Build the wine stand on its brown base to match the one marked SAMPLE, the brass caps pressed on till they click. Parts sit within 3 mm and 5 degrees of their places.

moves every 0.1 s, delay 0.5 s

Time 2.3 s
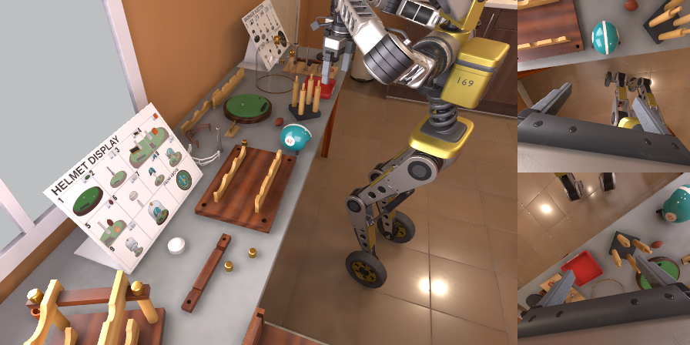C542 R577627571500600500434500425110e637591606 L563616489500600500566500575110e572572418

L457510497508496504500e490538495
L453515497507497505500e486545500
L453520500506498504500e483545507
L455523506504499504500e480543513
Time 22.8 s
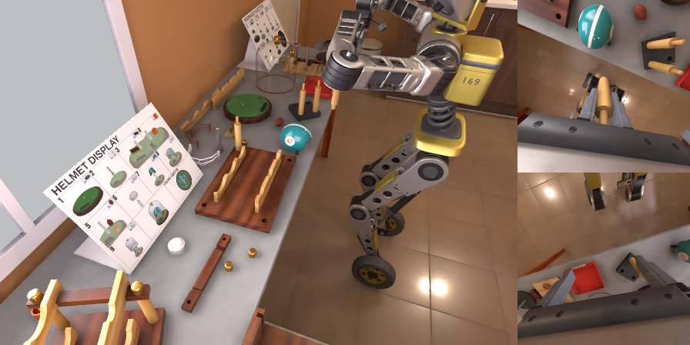C542 R598636570500600500458500409110e641594628 L571636511499600500518500598023e553589442

B530501534
B514501516
R502499501 L502499501
hold
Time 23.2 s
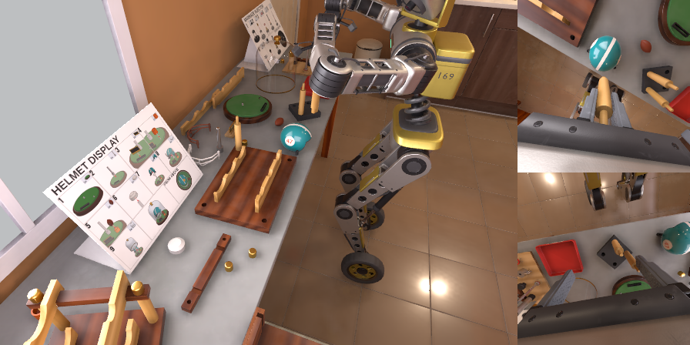C542 R567636567500600500473500404110e603594631 L550636504500600500502500600023e545589434

hold
hold
hold
hold
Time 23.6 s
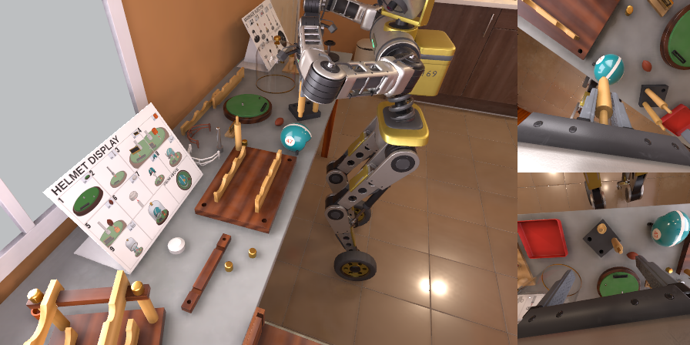C542 R551636563500600500482500402110e576594629 L540636499500600500493500600023e541589427

L496508490500497500500
L492517480500494500500
L489523471500492500500
L487526467500491500500
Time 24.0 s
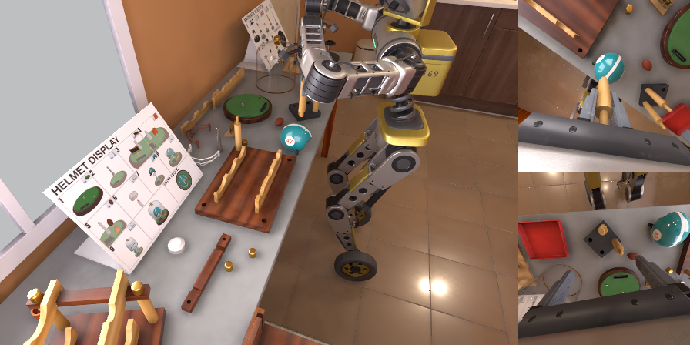C542 R552636563500600500482500402110e578594629 L541636499500600500493500600023e541589427

L486528466500490500500
L486528466500490500500
L487527468500491501500
L490524473499492501500
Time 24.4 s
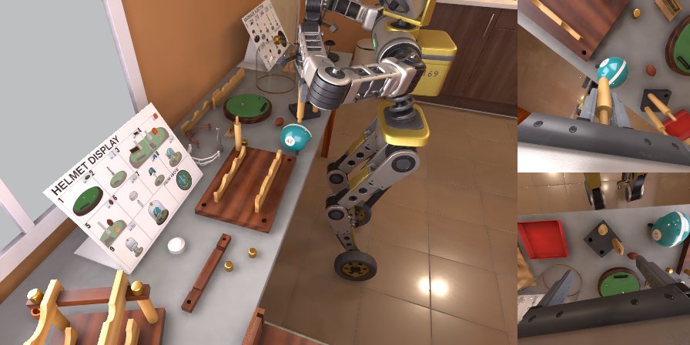C542 R552636563500600500482500402110e578595629 L538641494500600500488500599023e543591423

L494520484499495500500
L497517494
L499510499
hold
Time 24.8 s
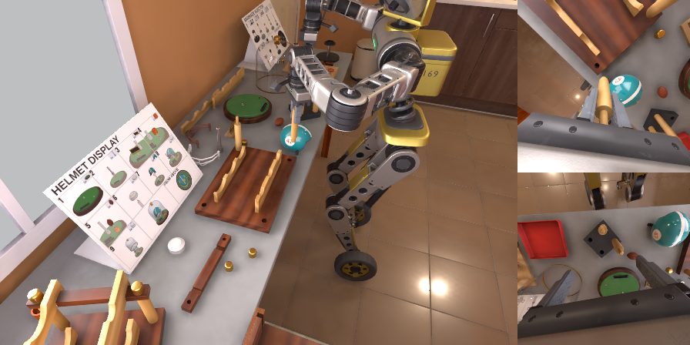C542 R552636563500600500482500402110e577595629 L532653479500600500473500596023e552598411

hold
hold
hold
L501505500
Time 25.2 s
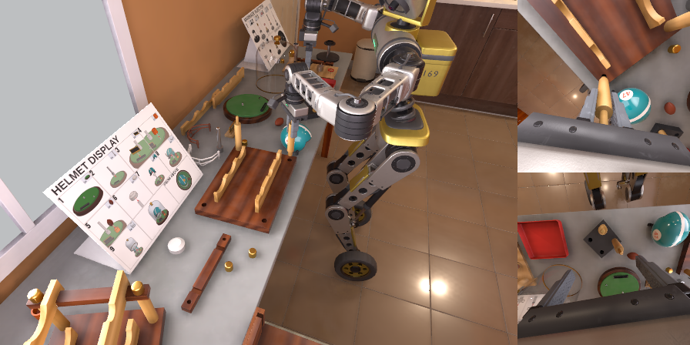C542 R552636563500600500482500402110e577594629 L530661473500600499468501595023e557602407

L501509500501500500500
L501511500
L500510500
L500509500
L500507500e499500501
Le499497501
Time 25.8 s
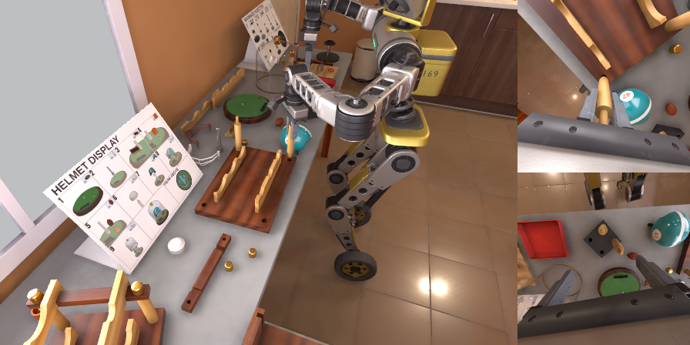C542 R552636563500600500482500402110e577594629 L530663473500600500468500595023e557603407

L500501500
hold
hold
L500506500
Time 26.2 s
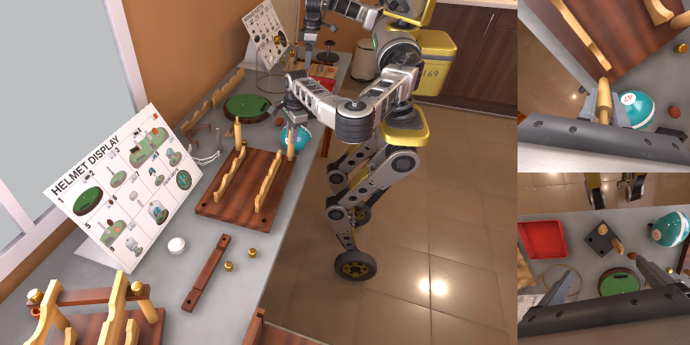C542 R552636563500600500482500402110e577594629 L530667473500600500468500595023e557604406

L500512500
L500512500
L500508500
hold
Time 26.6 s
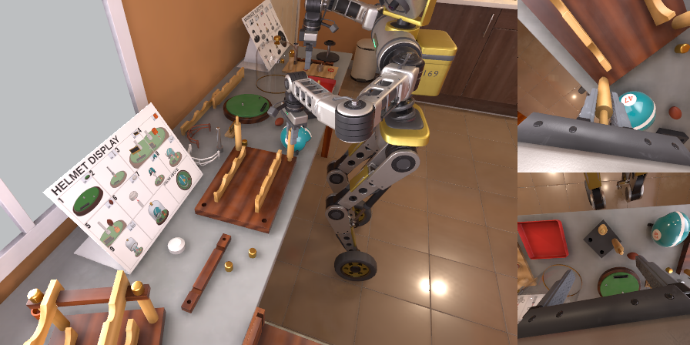C542 R552636563500600500482500402110e577594629 L530668473500600500468500595023e557604407

L501502500
hold
hold
L501502500500500500516
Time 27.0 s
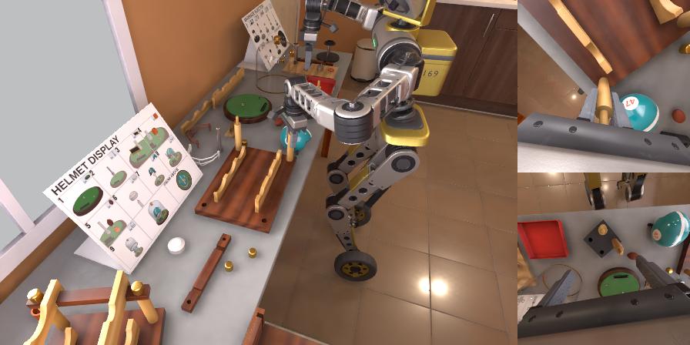C542 R552636563500600500482500402110e577594629 L530672473500600500468500595023e557605407

hold
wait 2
R497500506 L500492500
R491500516 L500478500
R486500527 L500466501
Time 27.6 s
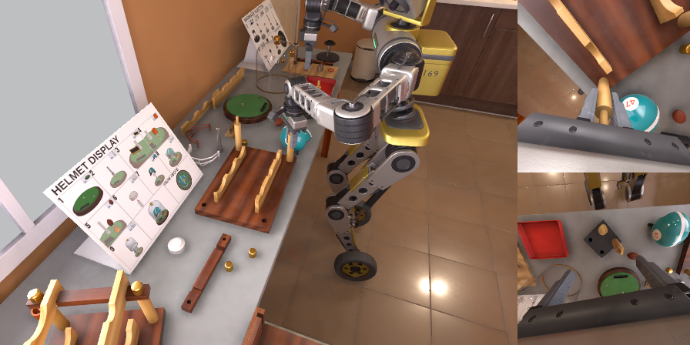C542 R552636563500600500482500402110e577594629 L530672473499600500468500595024e557605407

R481500535 L500460501
R479500539 L502461506500502500500
R478500540 L505465513500505500500
R480500537 L508474520501509501503
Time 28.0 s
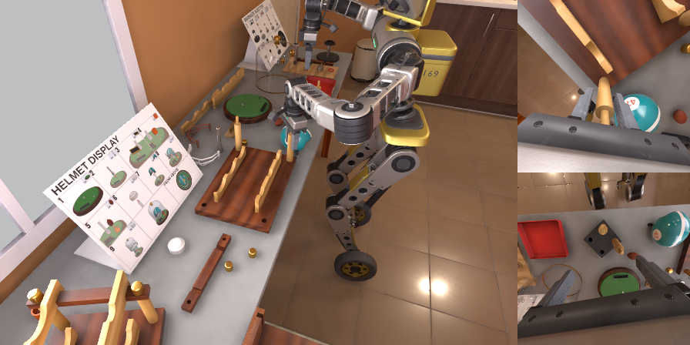C542 R552636564500600500482500402110e578595630 L530671473499600500468500595039e557605407

R484501531 L509484524501513502500
R490500520 L510492527501516503500e484492516
R496500509 L511496531501518503500e482491519
R499500502 L512498533501518503500e480495523
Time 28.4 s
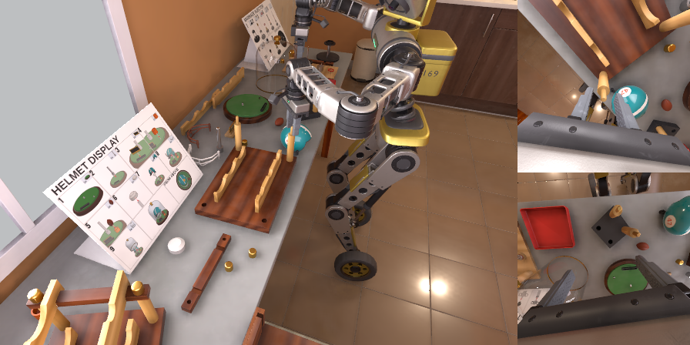C542 R544636578500600500482500402110e585597635 L531655474499600500469499595039e557600407

L513499535502518503500e480497525
L513499535502518503503
L513499534502518503500
L513499534502518502500
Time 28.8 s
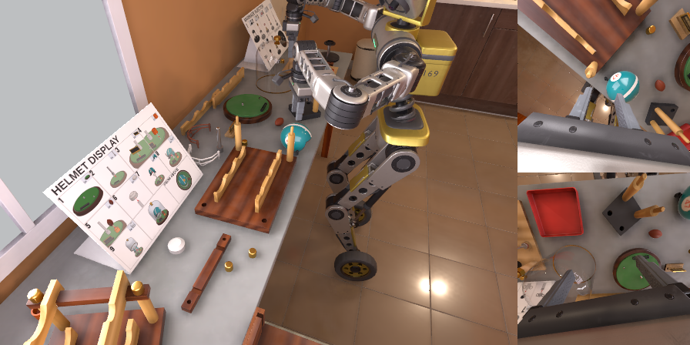C542 R538636591500600500482500402110e590598638 L534647484496600502486498599042e551597412

L513499534502517503500
L513499535501517503503
L513499535501518503500
L513499535502518503500
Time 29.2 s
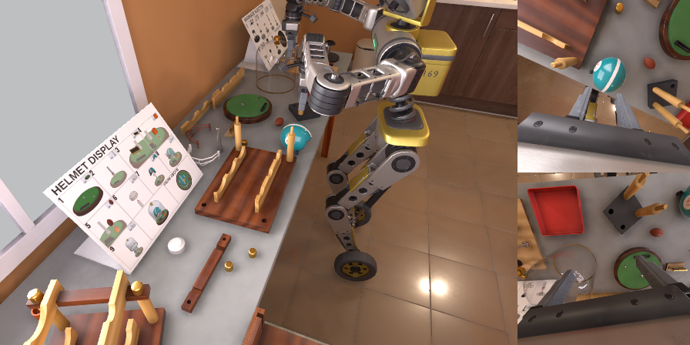C542 R537636592500600500482500402110e590598638 L540646499493600505514496599045e542594424

L513499534502518503500
L513498534502517503500
L513498535502517503500
L513499535502518503503
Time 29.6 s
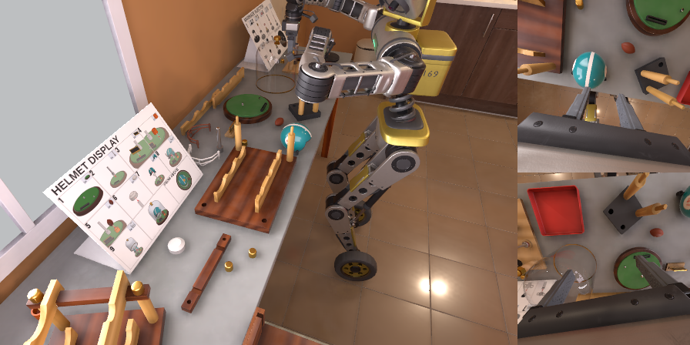C542 R537636591500600500482500402110e590598638 L546646513490599510539495592048e535594438

L514499534502518503500
L514499534502518503500e501496533
L513499534501518503500
L513499534501517503500
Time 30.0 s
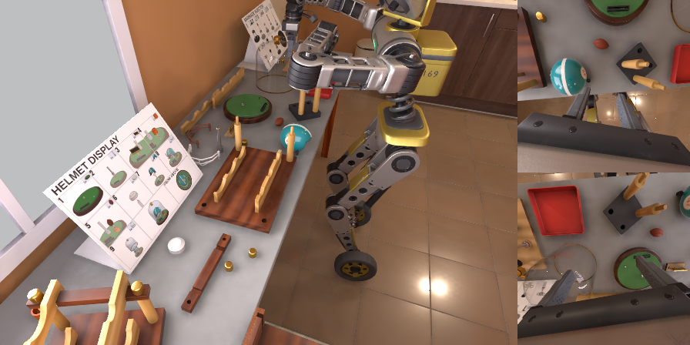C542 R537636591500600500482500402110e590598638 L552645528489598515562495578048e532593453

L514499534502517503500
L512503529502515502500
L508510519501510501500
L503511509501505501500
